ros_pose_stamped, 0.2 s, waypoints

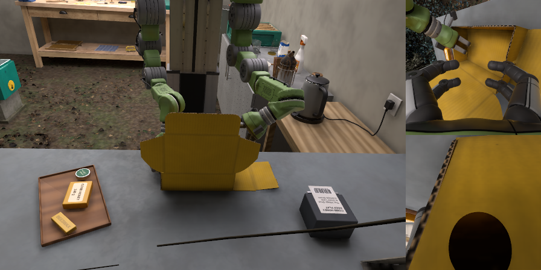R 581 -121 15, 56 -9 -83, 6 100 -6, 5, tips 18 -15 129, 18 7 126, -18 7 129, -18 -14 130. L 561 88 143, 0 -76 -65, 0 65 -76, 46, tips 19 31 130, 18 -31 131, -18 -31 131, -18 31 131. Base. Camera 1347 -79 674, -84 9 -54, 7 100 6
right_pose: {position: {x: 0.5806, y: -0.1210, z: 0.0151}, orientation: {x: 0.019, y: 0.955, z: -0.039, w: 0.293}}
right_gripper: {position: 0.0051}
right_thumb: {thumb_x: 0.0175, thumb_y: -0.0145, thumb_z: 0.1288}
right_index: {index_x: 0.0184, index_y: 0.0066, index_z: 0.1260}
right_middle: {middle_x: -0.0184, middle_y: 0.0066, middle_z: 0.1290}
right_ring: {ring_x: -0.0184, ring_y: -0.0143, ring_z: 0.1295}
left_pose: {position: {x: 0.5607, y: 0.0884, z: 0.1425}, orientation: {x: -0.001, y: 0.908, z: -0.418, w: 0.002}}
left_gripper: {position: 0.0458}
left_thumb: {thumb_x: 0.0186, thumb_y: 0.0307, thumb_z: 0.1305}
left_index: {index_x: 0.0184, index_y: -0.0311, index_z: 0.1308}
left_middle: {middle_x: -0.0184, middle_y: -0.0308, middle_z: 0.1306}
left_ring: {ring_x: -0.0184, ring_y: 0.0307, ring_z: 0.1309}
base: {forward: 0.0000, left: 0.0000, turn_left: 0.000}

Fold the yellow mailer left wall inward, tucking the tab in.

right_pose: {position: {x: 0.5800, y: -0.1205, z: 0.0007}, orientation: {x: 0.023, y: 0.958, z: -0.037, w: 0.283}}
right_gripper: {position: 0.0000}
right_thumb: {thumb_x: 0.0181, thumb_y: -0.0023, thumb_z: 0.1229}
right_index: {index_x: 0.0184, index_y: -0.0054, index_z: 0.1181}
right_middle: {middle_x: -0.0184, middle_y: -0.0104, middle_z: 0.1171}
right_ring: {ring_x: -0.0184, ring_y: 0.0060, ring_z: 0.1182}
left_pose: {position: {x: 0.5673, y: 0.1853, z: 0.1256}, orientation: {x: 0.005, y: 0.951, z: -0.309, w: -0.001}}
left_gripper: {position: 0.0459}
left_thumb: {thumb_x: 0.0186, thumb_y: 0.0310, thumb_z: 0.1311}
left_index: {index_x: 0.0184, index_y: -0.0312, index_z: 0.1308}
left_middle: {middle_x: -0.0184, middle_y: -0.0313, middle_z: 0.1308}
left_ring: {ring_x: -0.0184, ring_y: 0.0304, ring_z: 0.1313}
